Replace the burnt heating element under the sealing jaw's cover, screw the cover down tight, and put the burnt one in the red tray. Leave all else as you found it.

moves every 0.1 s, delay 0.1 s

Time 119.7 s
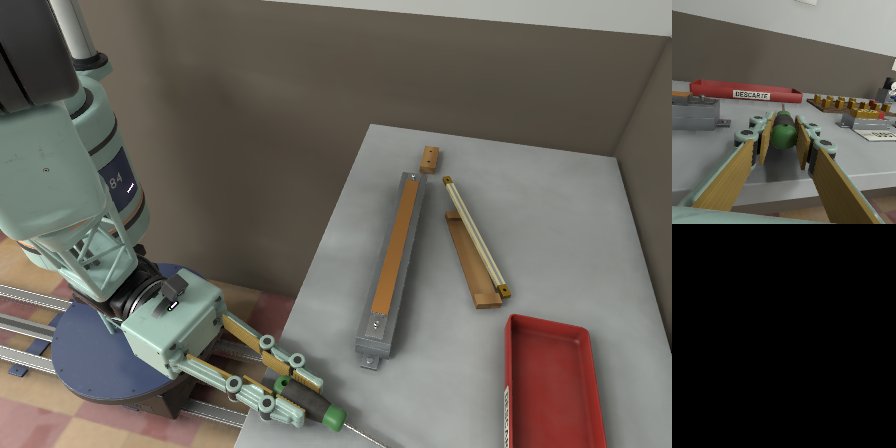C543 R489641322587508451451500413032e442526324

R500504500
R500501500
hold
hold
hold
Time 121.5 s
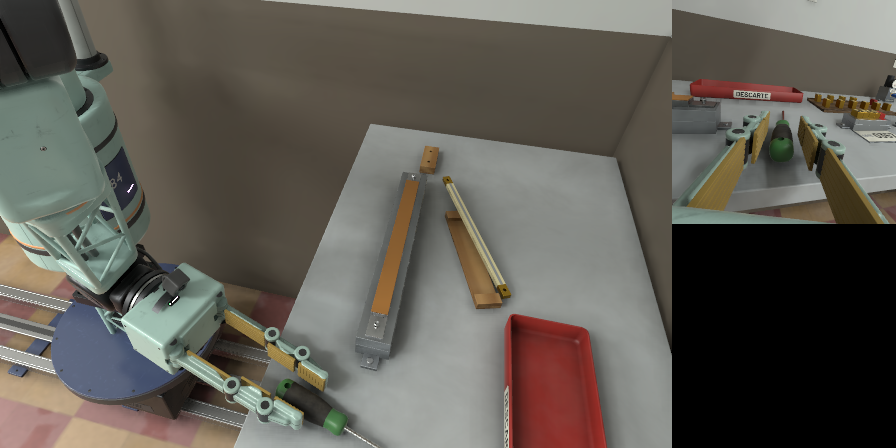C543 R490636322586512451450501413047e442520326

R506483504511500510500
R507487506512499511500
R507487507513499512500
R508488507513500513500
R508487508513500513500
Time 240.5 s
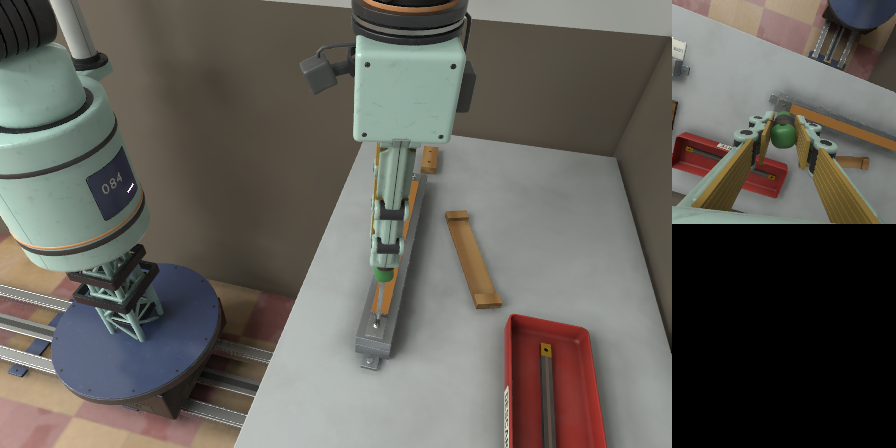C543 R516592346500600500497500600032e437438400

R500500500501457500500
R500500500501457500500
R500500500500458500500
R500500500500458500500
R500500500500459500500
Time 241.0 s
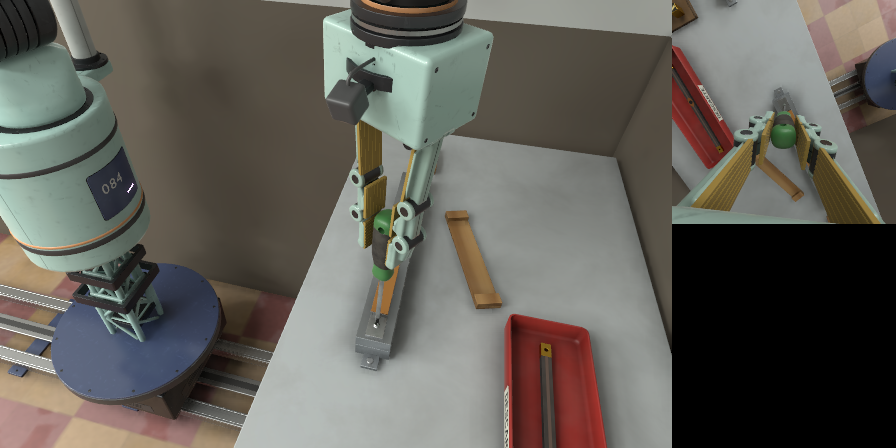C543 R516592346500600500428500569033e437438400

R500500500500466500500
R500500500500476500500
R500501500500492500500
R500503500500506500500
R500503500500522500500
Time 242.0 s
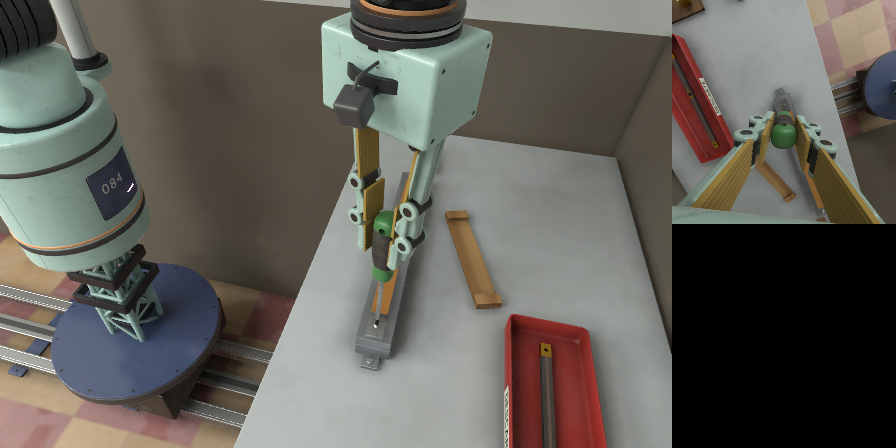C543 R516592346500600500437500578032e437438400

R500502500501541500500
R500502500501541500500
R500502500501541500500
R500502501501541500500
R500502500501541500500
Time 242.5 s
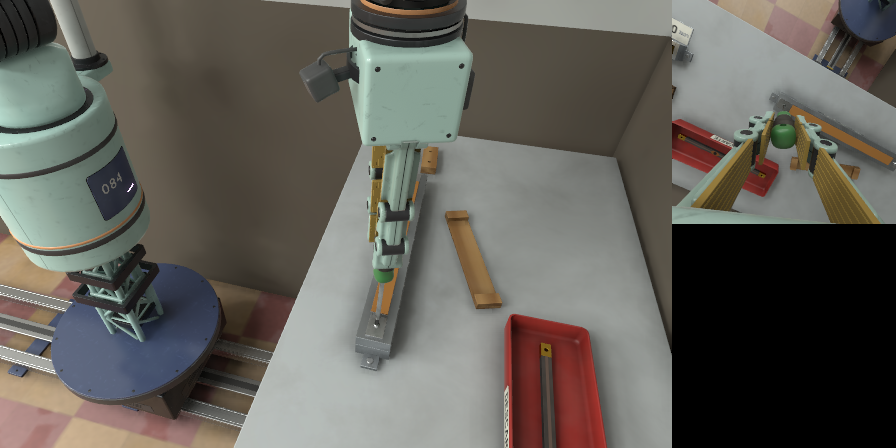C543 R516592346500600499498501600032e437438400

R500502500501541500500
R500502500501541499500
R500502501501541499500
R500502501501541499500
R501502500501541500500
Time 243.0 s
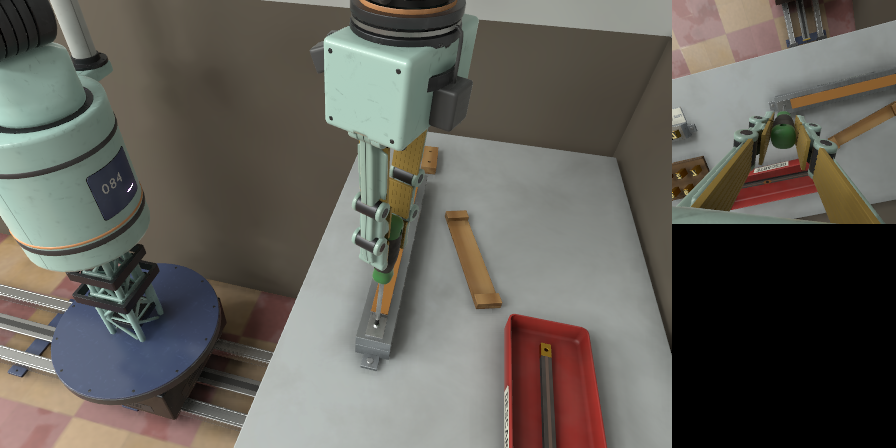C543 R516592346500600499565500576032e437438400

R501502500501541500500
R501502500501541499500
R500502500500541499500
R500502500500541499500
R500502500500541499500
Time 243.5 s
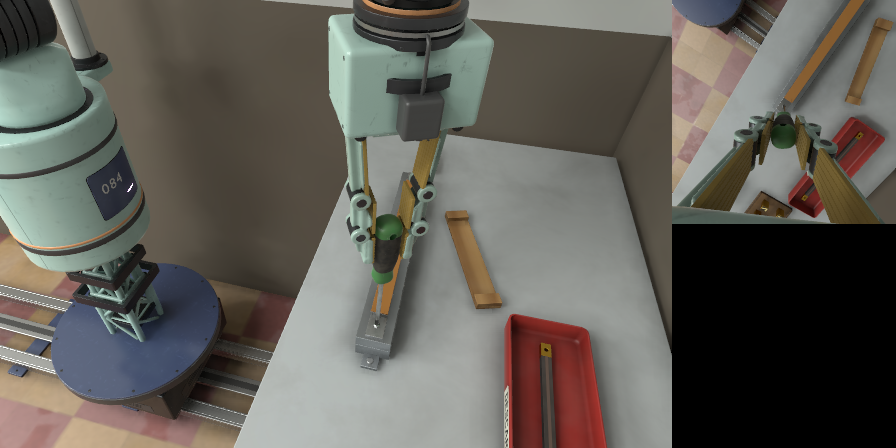C543 R516592346499600500599501513033e438438400

R500502500500541499500
R500502500500541499500
R501502499500541499500
R501502499500541499500
R500502500500541499500
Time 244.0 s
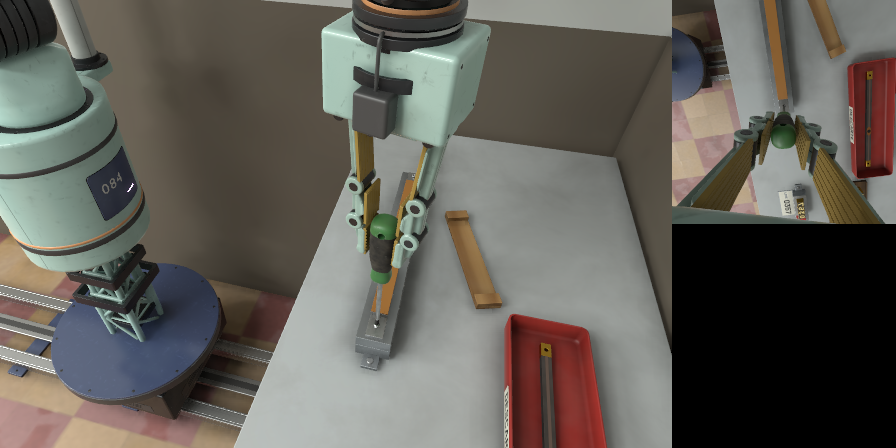C543 R516592346499600500582500443033e438438400

R500502500500541499500
R500502500500541499500
R500502499500541500500
R500502500500541500500
R500502500500541500500
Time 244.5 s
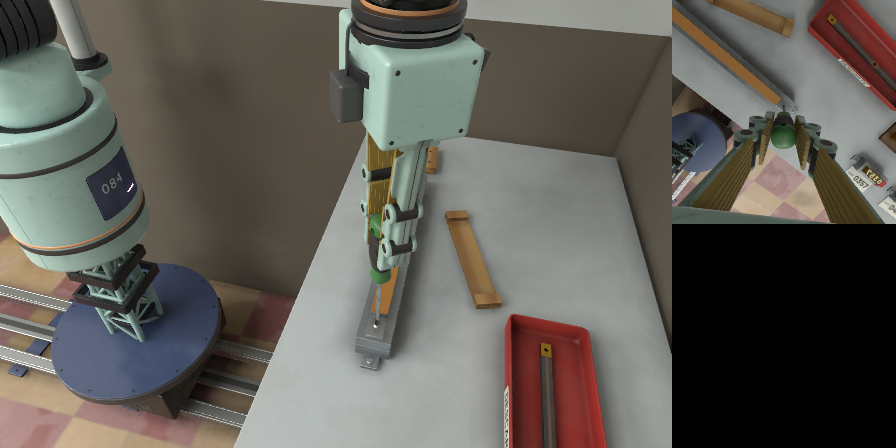C543 R516592346500600500523500403033e437438399

R500502500500540500500
R500502500500533500500
R499502500500524500500
R499502500500513500500
hold
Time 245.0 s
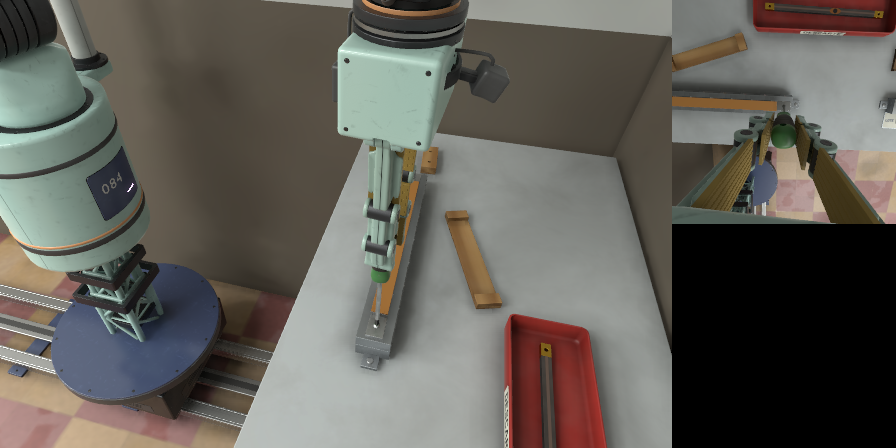C543 R516592346500600500463500407033e438438400

hold
R500502500500501500500
hold
hold
R500500500500494500500
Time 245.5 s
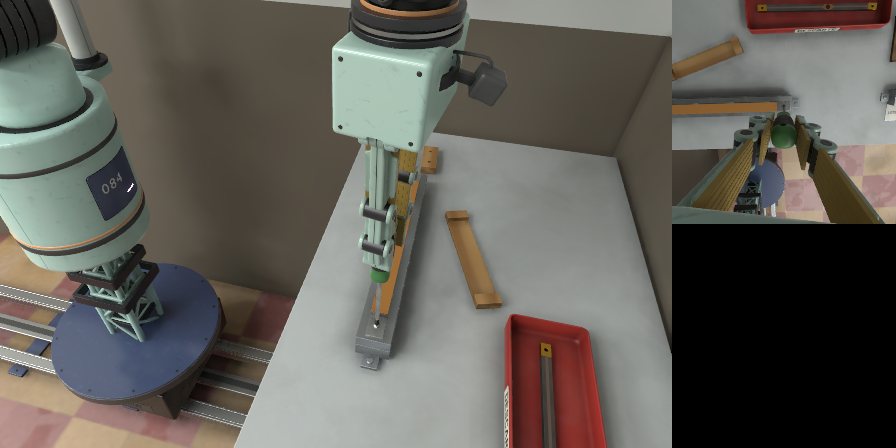C543 R516592346500600500459500409033e437438399

R500498500500485500500
R500498500500473500500
R500498500500463500500
R500499500500459500500
R500500500500458500500
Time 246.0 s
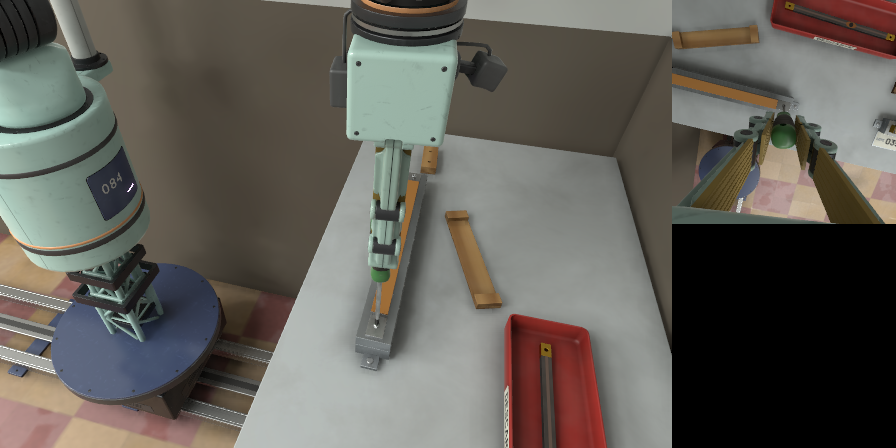C543 R516592346500600500493500400033e437438400

R500500500500458500500
R500500500500458500500
R500499500500458500500
R500500500500457500500
R501500500500457500500
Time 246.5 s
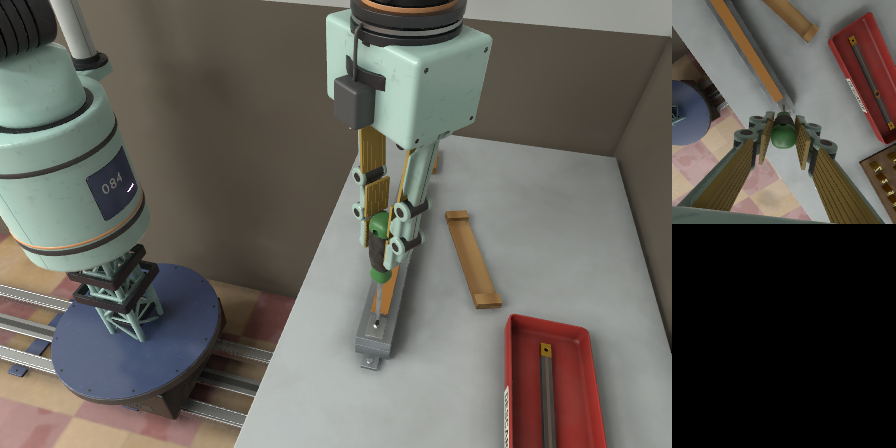C543 R516592346500600500564500423033e437438400

R501500500500458500500
R500500500500457500500
R500500501499457500500
R500500500499458500500
R500500500500458500500
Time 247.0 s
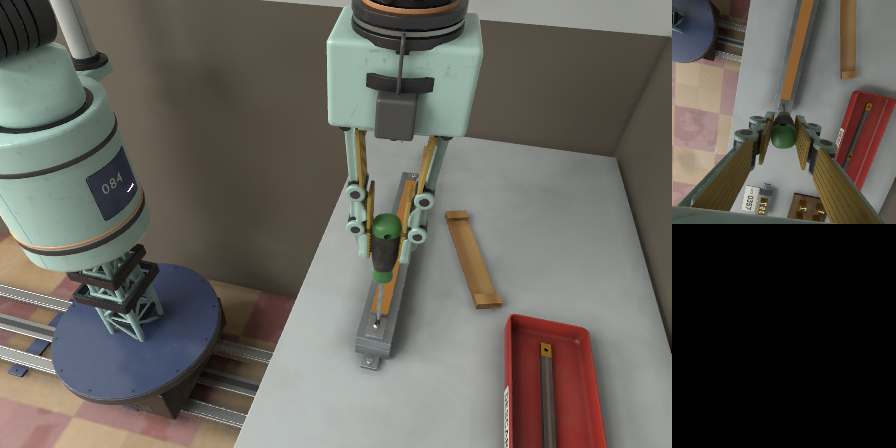C543 R516592346500600500600500491033e437438400

R500500500500457500500
R500500500500457500500
R500500501500458500500
R500500500500458500500
R500500500500458500500
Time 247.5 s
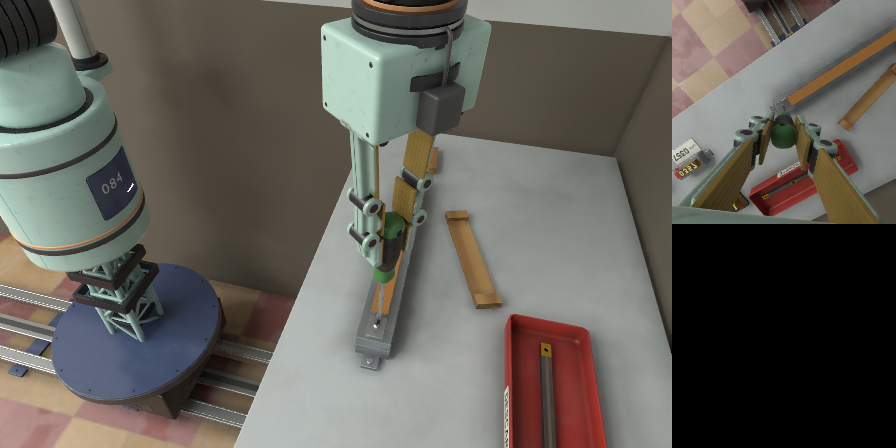C543 R516592346500600500578500563033e437438400

R500500500500457500500
R500500500500457500500
R499500500500457500500
R499500500500458500500
R500500500501458500500
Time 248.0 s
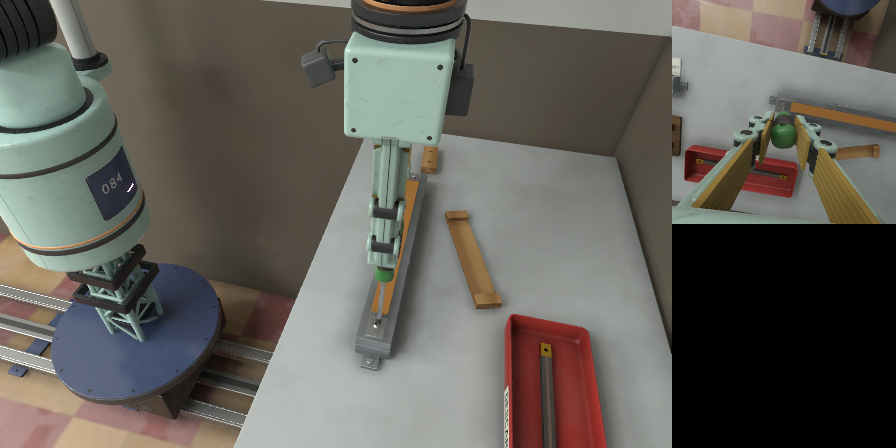C543 R516592346500600499504501600033e437437400

R500500500501458500500
R500500500500457500500
R500500500500457500500
R500500500500458500500
R500500500500458500500
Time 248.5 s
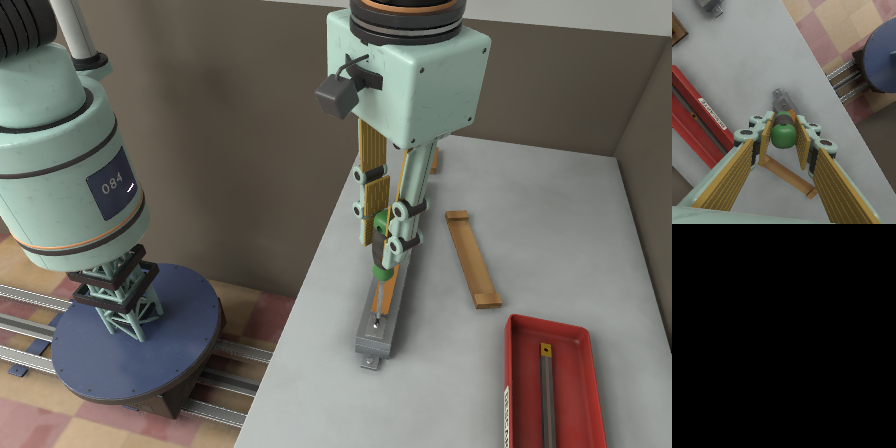C543 R516592346500600500439500579032e437438400

R500500500500459500500
R500500500500466500500
R500500500500476500500
R500502500500491500500
R500503500500506500500
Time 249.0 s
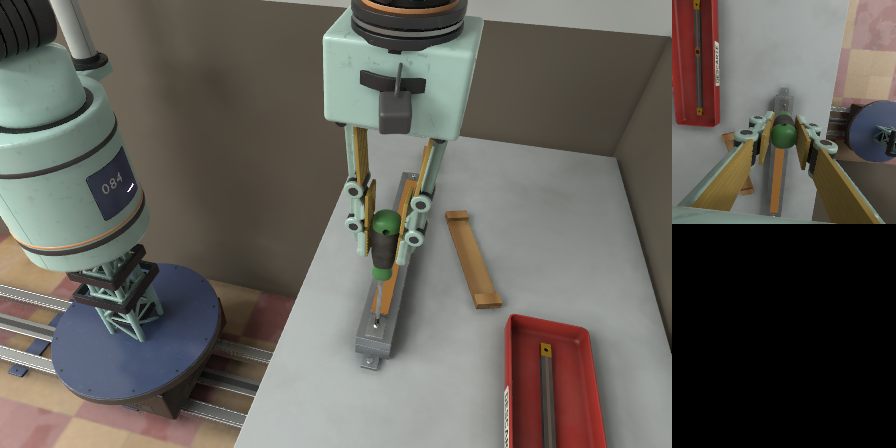C543 R516592346500600500404500527032e437438400

R500503500500522500500
R500502500500534499500
R500502500500540499500
R500502500501541500500
R501502500501541500500
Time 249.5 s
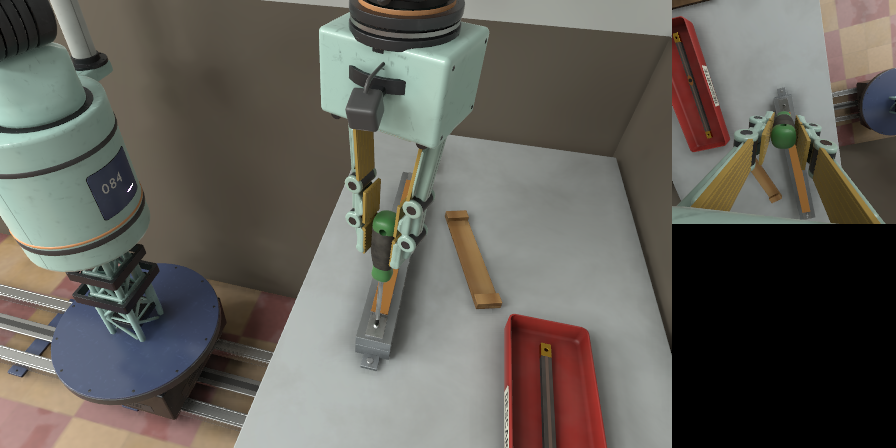C543 R516593346500600500422500563032e437438400

R500502501500541500500
R500502501500541500500
R500502500500541500500
R500502499501541500500
R500502500501541499500
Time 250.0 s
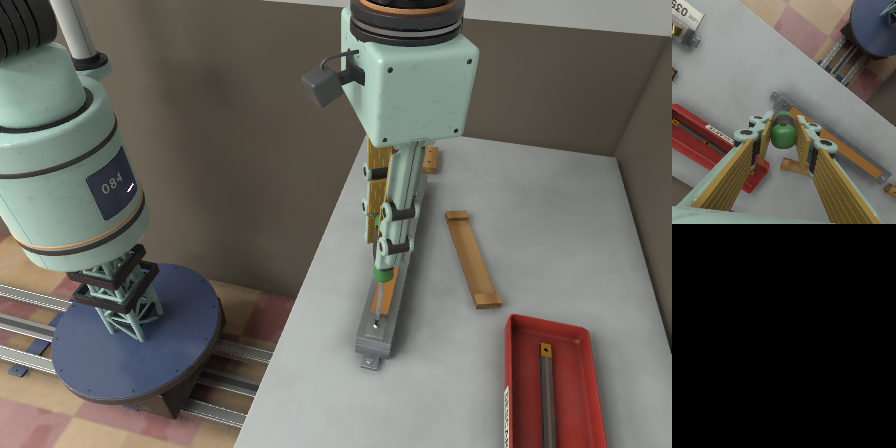C543 R516593347500600499483501599032e437438400

R500502500501541499500
R501502501501541500500
R501502500501541500500
R501502500501541500500
R500502500501541499500
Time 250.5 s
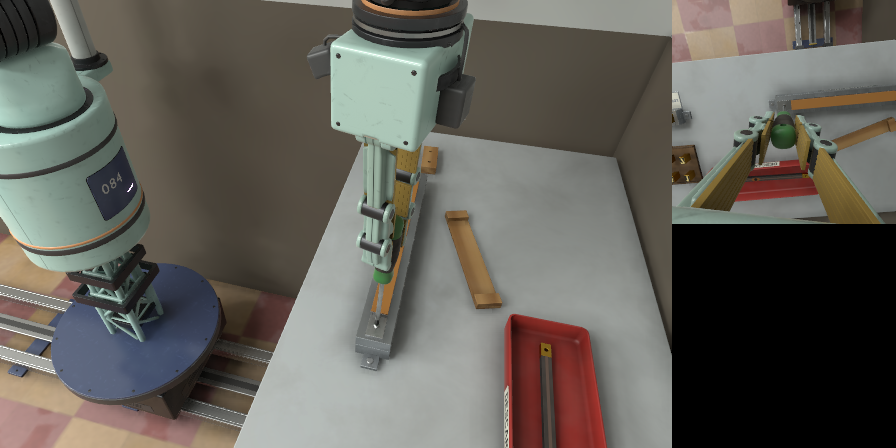C543 R516593346499600499554501584032e438438400

R500502500501541499500
R500502500500541499500
R500502500500541499500
R501502500501541499500
R501502500501541499500
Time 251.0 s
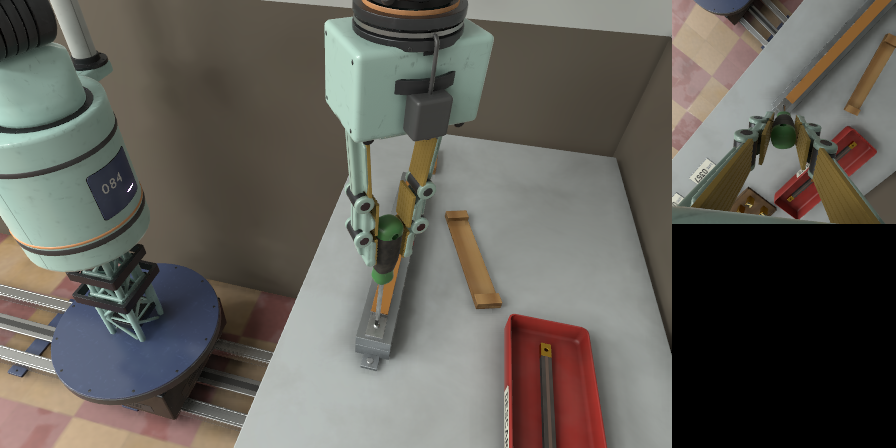C543 R516593346499600499596501527032e438438400

R501502500500541499500
R500502500500541499500
R500502500500541499500
R500502499500541499500
R500502500500541499500
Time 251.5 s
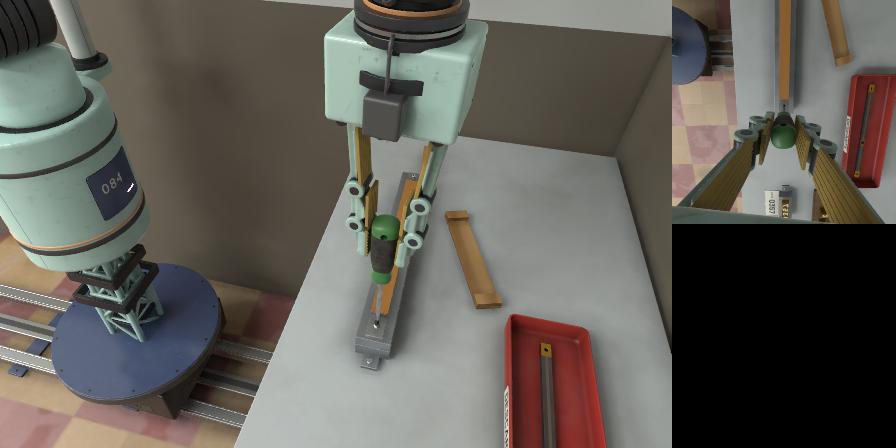C543 R516593346499600500590501456032e438438399

R500502500500541499500
R500502500500541499500
R500502499500541500500
R500502499500541500500
R500502500500542500500
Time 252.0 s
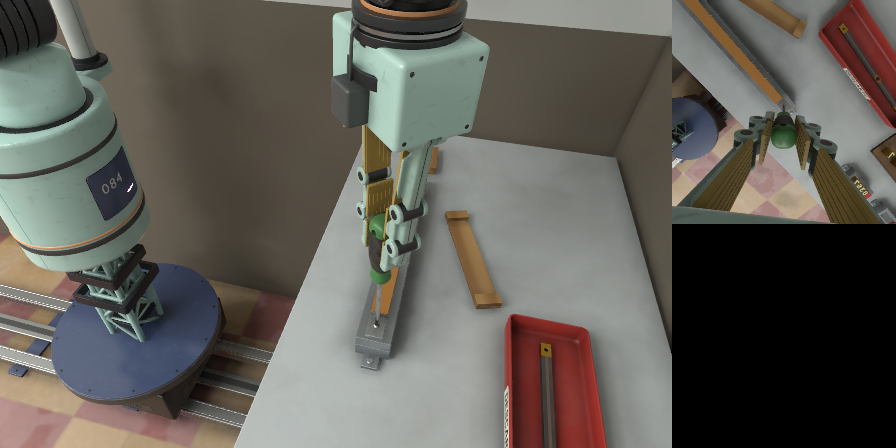C543 R516593346500600500538500407032e438438399

R499502500500541499500
R500502500500540500500
R500502500500533500500
R500502500500525500500
R499502500500514500500
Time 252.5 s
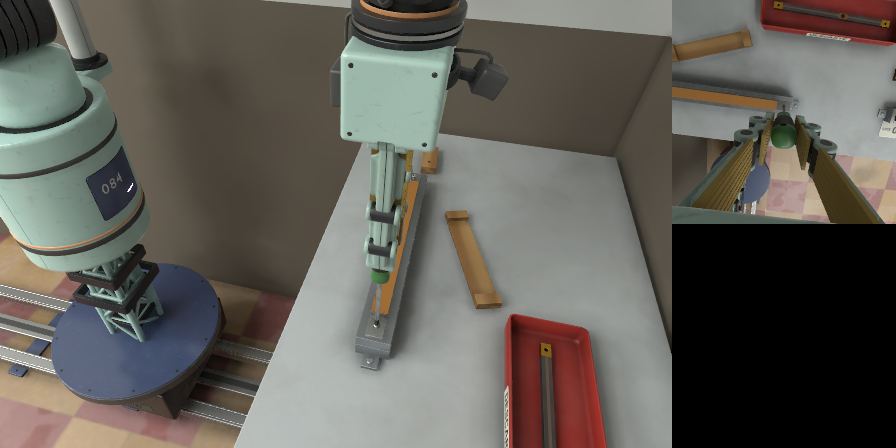C543 R516593346500600500470500405032e438438399

hold
R500502500
hold
R500501501500499500500
R500500500500494500500
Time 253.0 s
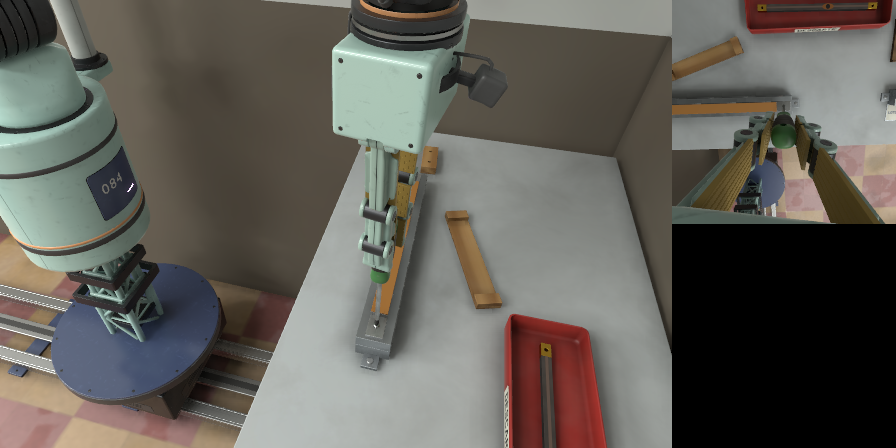C543 R516593346500600500458500409032e438438399

R500498500500486500500
R500498500500473500500
R500498500500463500500
R500499500500459500500
R500500500500458500500
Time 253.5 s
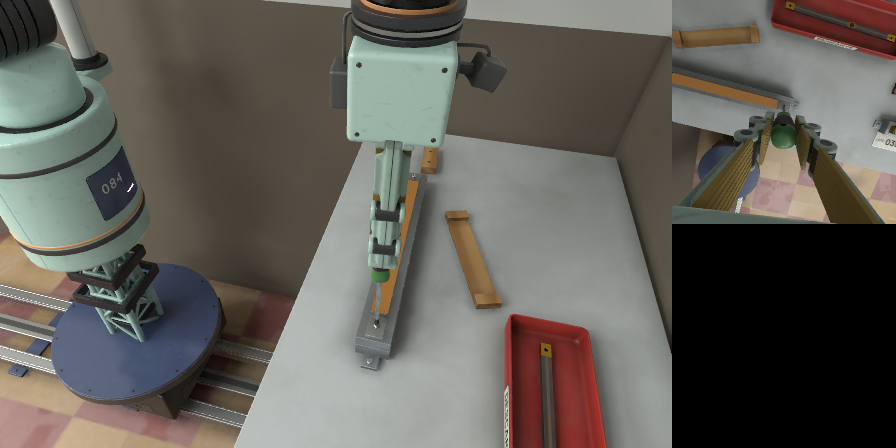C543 R516592346500600500493500400032e437438400

R501500500500458500500
R501500500500458500500
R500500500500458500500
R500500500500457500500
R500500500500457500500
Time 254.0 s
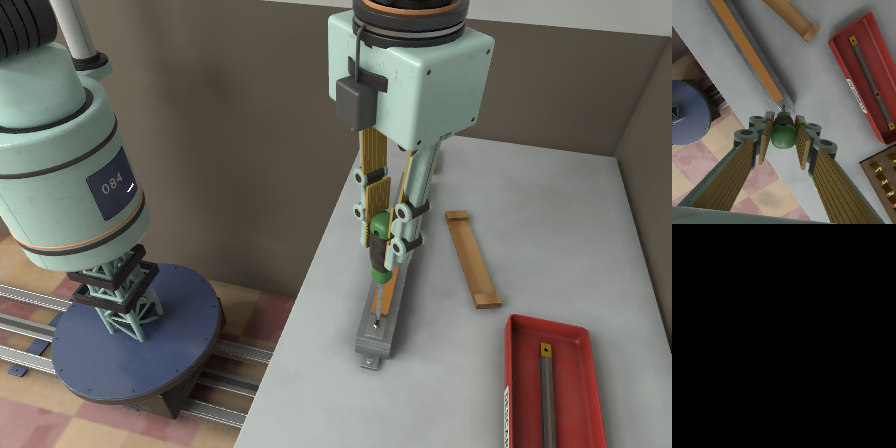C543 R516592346500600500570500429032e437438399

R500500500500458500500
R500500500499458500500
R500499500499458500500
R501499500499457500500
R500500500500457500500
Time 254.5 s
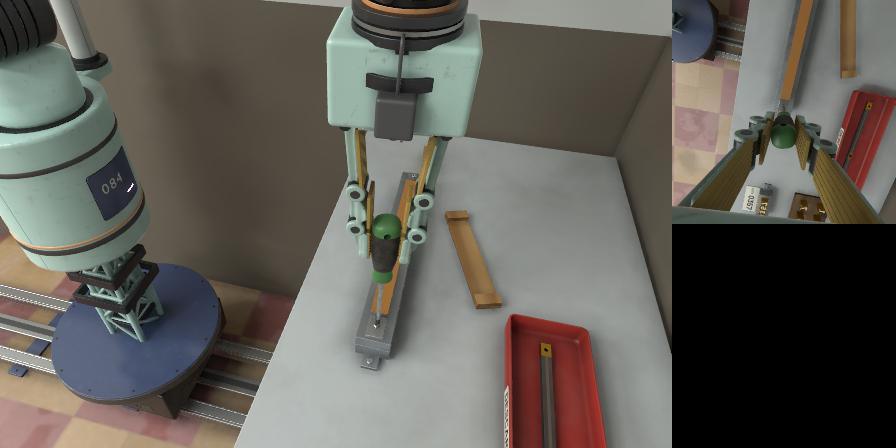C543 R516592346500600500599500490032e437438400

R500500500500458500500
R500500500500458500500
R500500501500458500500
R500500501500457500500
R499500500500457500500
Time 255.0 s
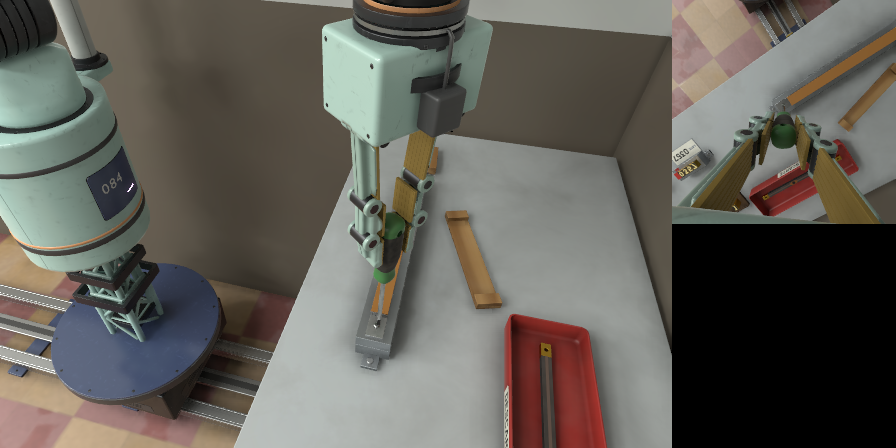C543 R516592346500600500578500562032e437438400

R499500500500457500500
R500500500501458500500
R500500500500458500500
R500500500500458500500
R500500501500457500500
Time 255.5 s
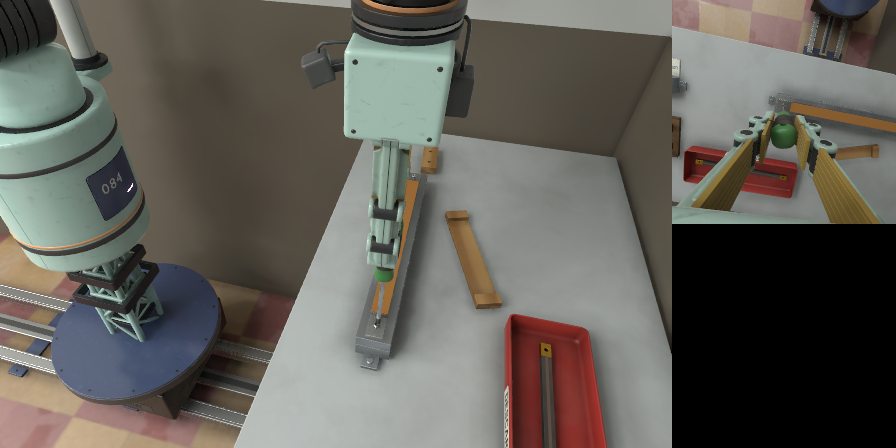C543 R516592346500600500512500599032e437438400

R500500500500457500500
R500500500501458500500
R499500500501458500500
R499500500501458499500
R500500500500457499500
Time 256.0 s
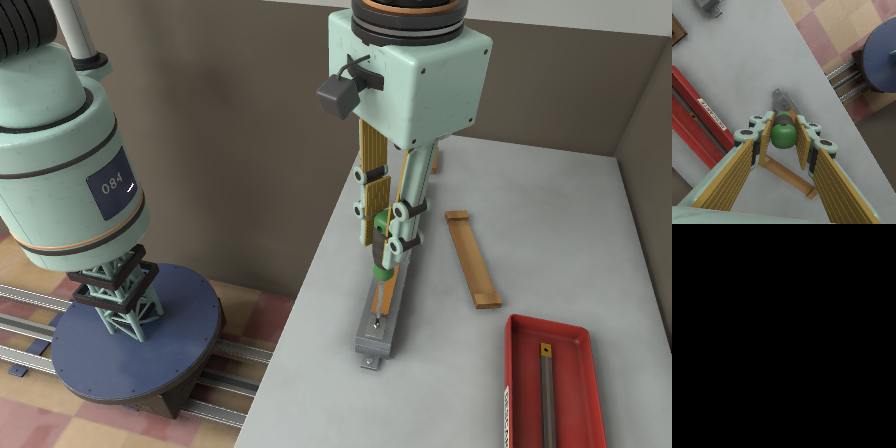C543 R516592346500600500439499580032e437438400

R500500500500459500500
R500500499499466500500
R500500499499476500500
R500501500500492500500
R500503500500506500500
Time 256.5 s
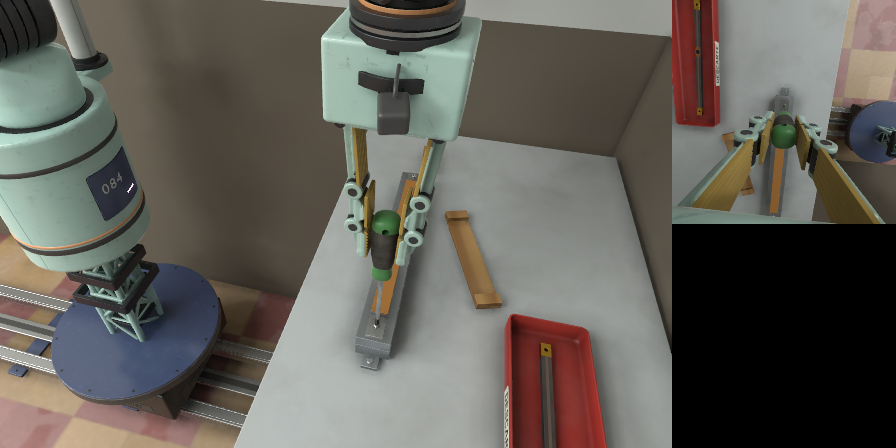C543 R516592346500600500403500525032e437438400

R500503500500522500500
R500502501500533500500
R501502500500540500500
R501502500501541500500
R500502500501541500500
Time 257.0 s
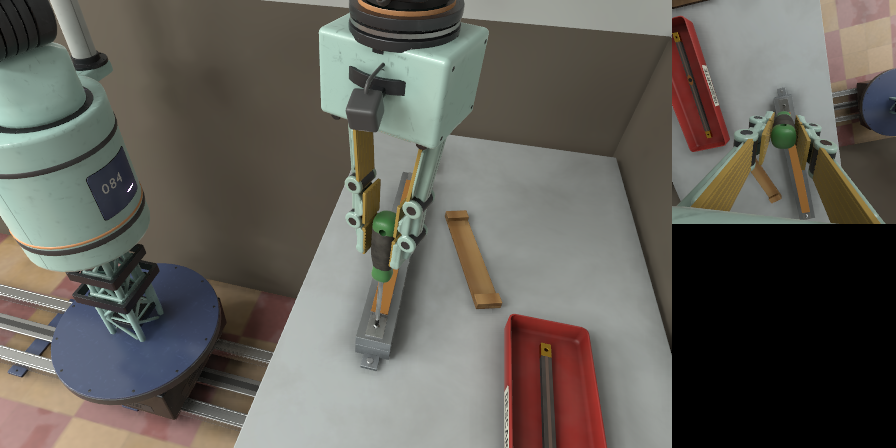C543 R516593346500600500427500568032e437438400

R500502500500541500500
R500502501500540500500
R500502501500541500500
R500502500501541499500
R500502500501541499500
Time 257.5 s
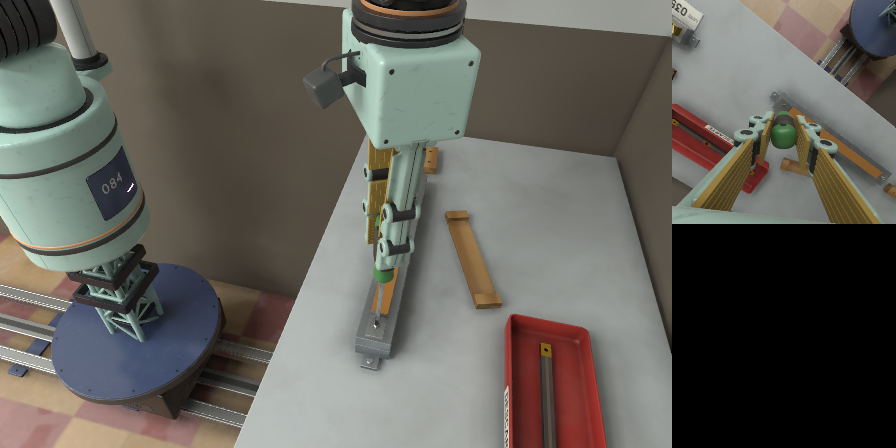C543 R516593346500600499484501599032e437438400

R501502500501541500500
R501502500501541500500
R501502500501541500500
R500502500501540499500
R500502500501541499500
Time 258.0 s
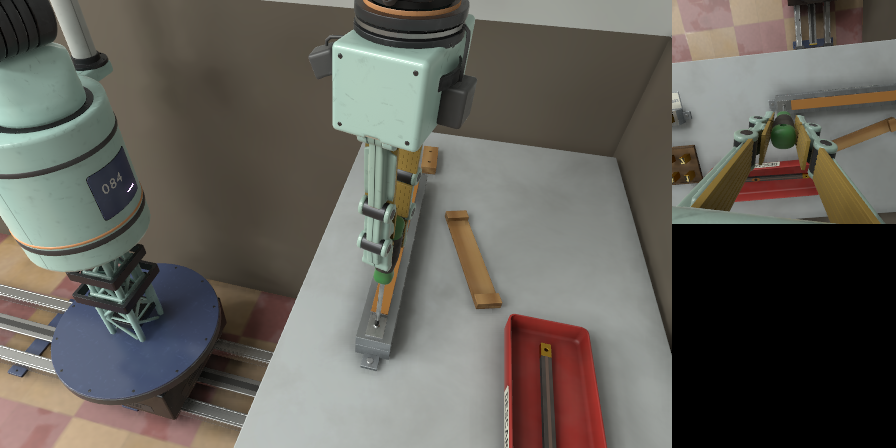C543 R516593346499600499554501584032e438438400

R500502500500541499500
R501502500500541499500
R501502500500541499500
R500502500500540499500
R500502500500540498500
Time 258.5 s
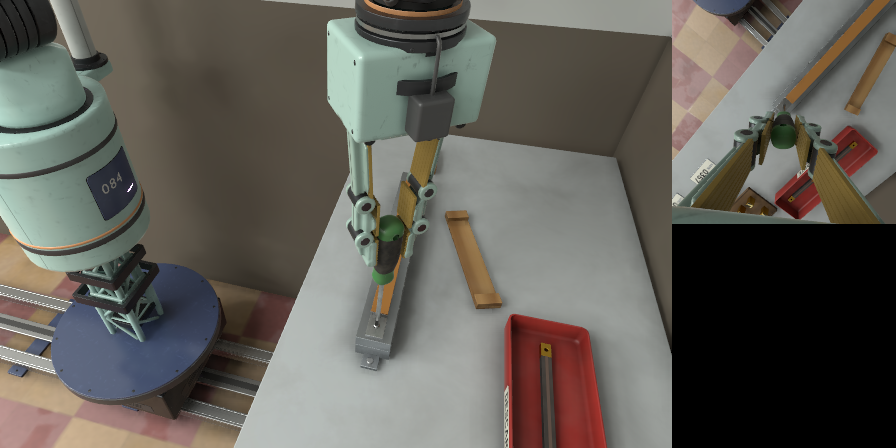C543 R516593346499600499596501527032e438438400

R500502500500541498500
R501502499500541499500
R501502499500541499500
R500502500500541499500
R500502500500541498500
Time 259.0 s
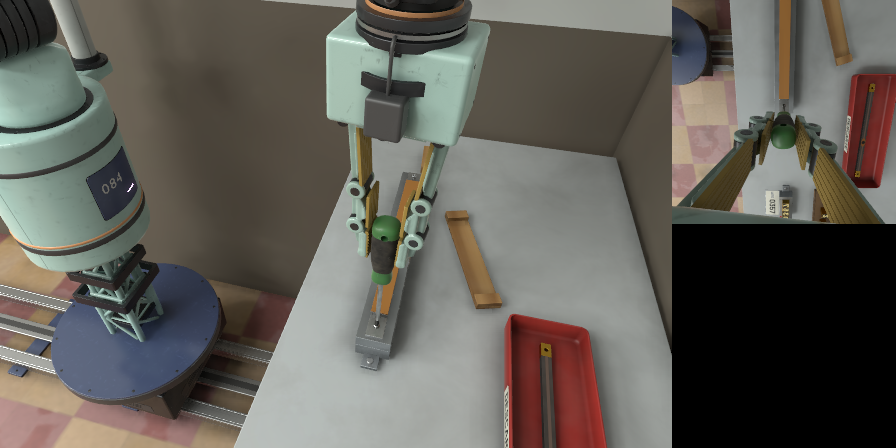C543 R516593346499600500590501455032e438439399

R500502499500541499500
R500502499500541499500
R500502500500541500500
R499502500499540500500
R500502500500540500500
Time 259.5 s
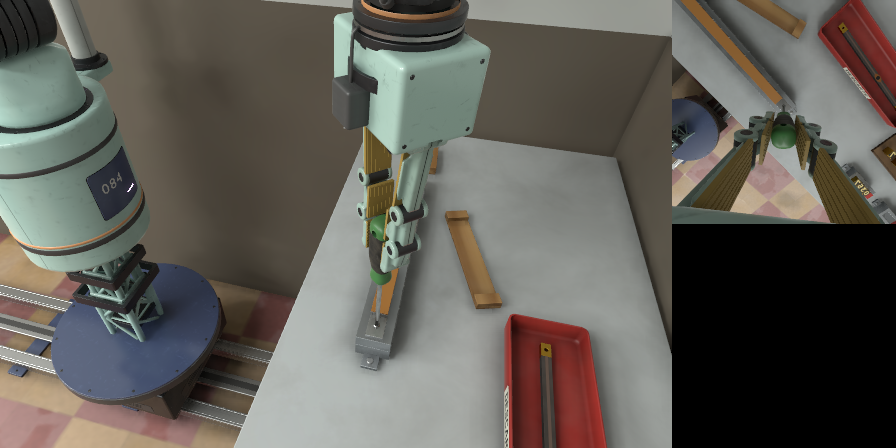C543 R516593346500600500537500407032e438438399

R499502500500541499500
R499502500500540500500
R500502500500533500500
R500502500500524500500
R500502500500513500500
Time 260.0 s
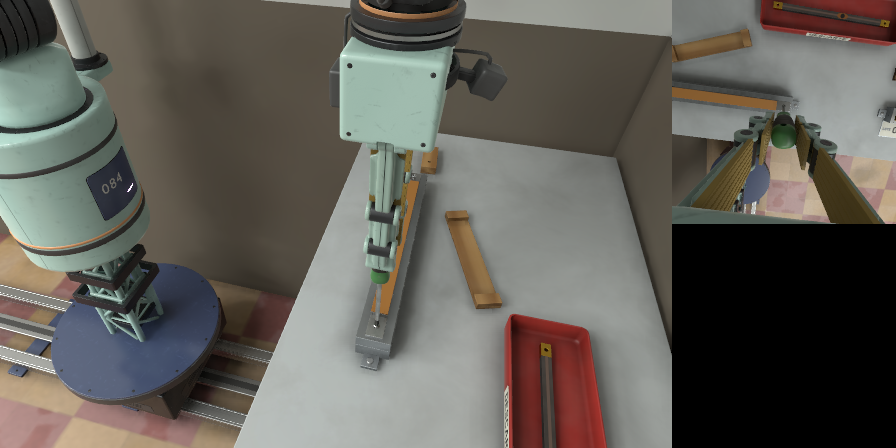C543 R516593346500600500469500405032e437438399

hold
R500502500500501500500
hold
R500501500500499500500
R500500500500493500500
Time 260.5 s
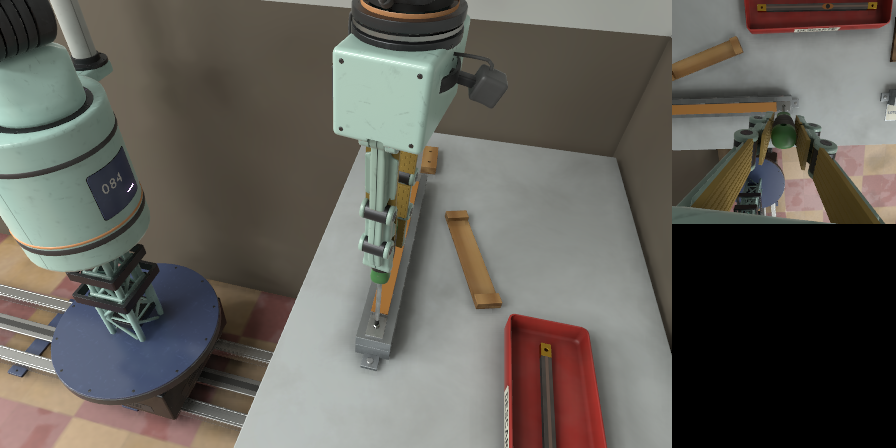C543 R516593346500600500459500409032e438438399

R500498500500486500500
R500498500500474500500
R500498500500463500500
R500499500500458500500
R500500500500458500500
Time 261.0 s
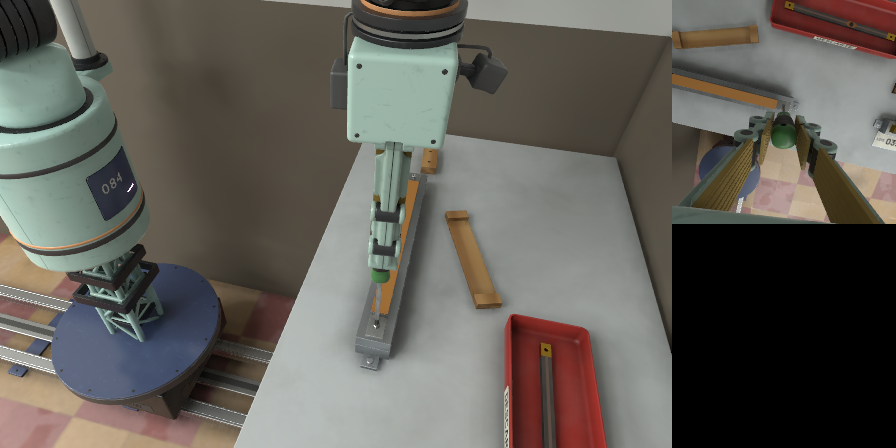C543 R516592346500600500501500400032e437438399

R500500500500458500500
R500500500500458500500
R501499500500457500500
R501500500500457500500
R500500500500458500500
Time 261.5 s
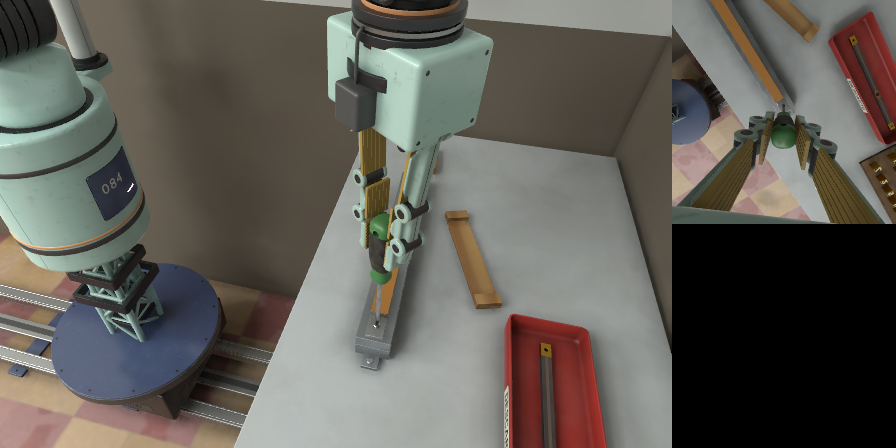C543 R516592346500600500565500424032e437438399

R500500500500458500500
R500500500500458500500
R500500501499457500500
R500500501499457500500
R500500501500458500500
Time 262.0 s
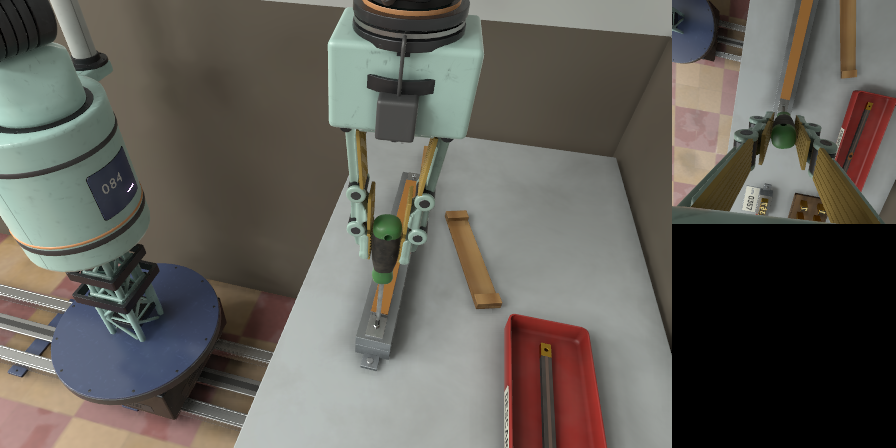C543 R516592346500600500600500490032e438438399

R500500500500458500500
R500500500500458500500
R500499500500457500500
R500500500500457500500
R500500500500458500500
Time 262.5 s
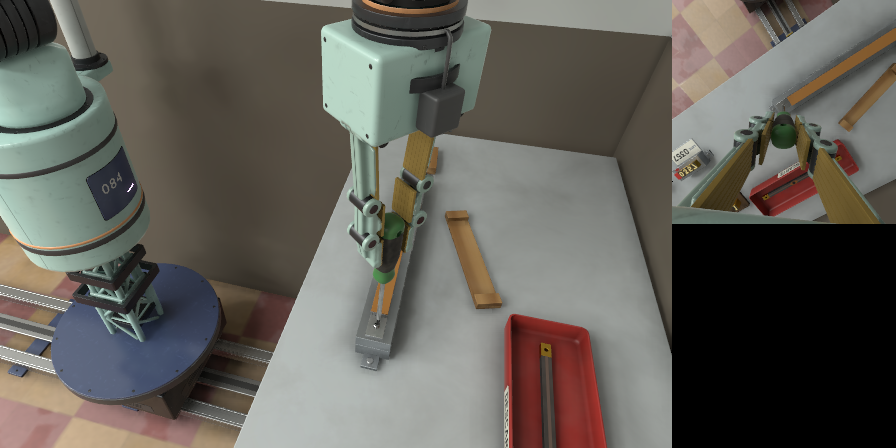C543 R516592346500600500573500568032e437438400

R500500500500458500500
R500500500500457500500
R499500500500457500500
R499500501500458500500
R499500500500458500500
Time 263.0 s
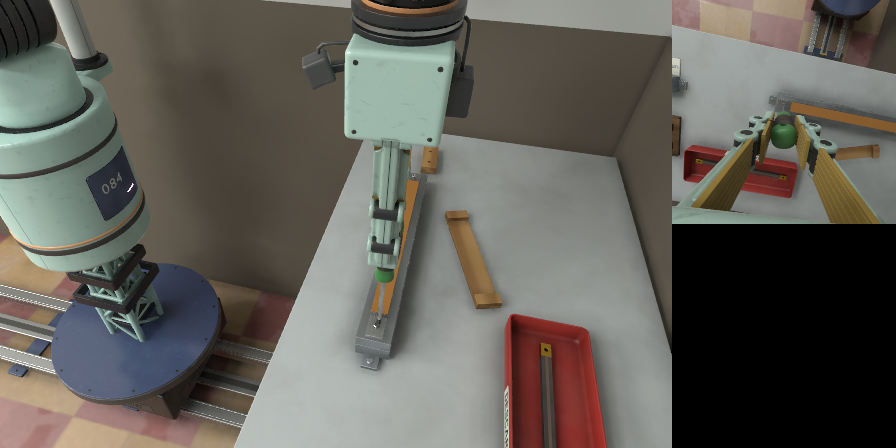C543 R516592346500600500512500599032e437438400

R500500500501457500500
R500500499501457500500
R500500500500458500500
R500500500500458500500
R500500500500458500500
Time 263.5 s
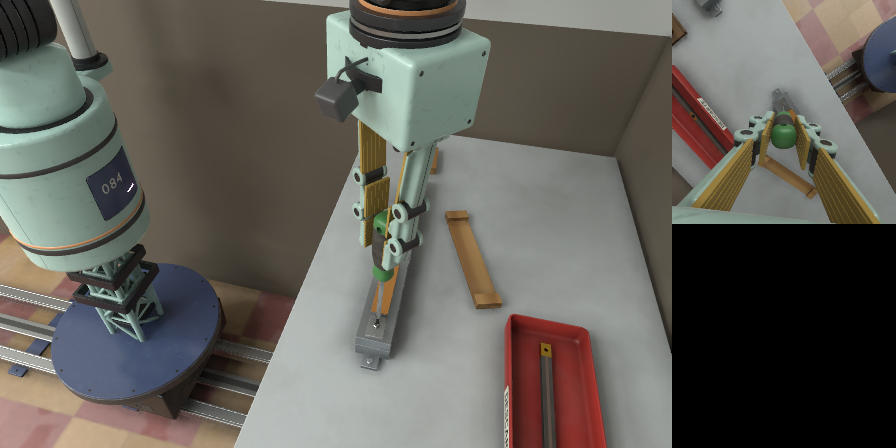C543 R516592346500600500439500579032e437438399

R500500500500459500500
R500500500500466500500
R500500500500476500500
R500502500500492500500
R499503500500506500500
